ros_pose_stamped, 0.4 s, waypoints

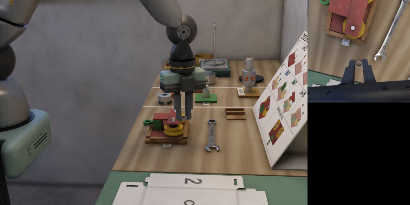R 131 -463 100, 0 0 -100, 38 -92 0, 16. Camera -811 -531 459, 94 14 -32, 14 -99 -4
pose: {position: {x: 0.1313, y: -0.4632, z: 0.0998}, orientation: {x: 0.981, y: 0.194, z: -0.001, w: 0.001}}
gripper: {position: 0.0161}

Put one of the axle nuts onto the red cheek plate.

pose: {position: {x: 0.1746, y: -0.4401, z: 0.0994}, orientation: {x: 0.834, y: 0.552, z: -0.001, w: 0.001}}
gripper: {position: 0.0000}
